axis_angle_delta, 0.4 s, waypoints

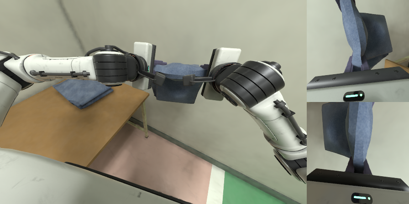R 550 -76 1126, 90 8 -42, 42 3 91, 17. L 538 85 1125, 87 -27 -41, -42 2 -91, 15. Base. Head 15 48. Camera 146 20 1344, 65 17 -74, 26 -97 0

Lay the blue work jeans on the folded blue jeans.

right position: 0.0 0.1 0.1; rotation: -0.62 -0.64 0.46 0.4; gripper: 0.9
left position: 0.0 0.0 0.1; rotation: 0.36 -0.88 -0.31 0.7; gripper: 0.8
base: 5.0 0.5 12.0
head: -0.1 0.0
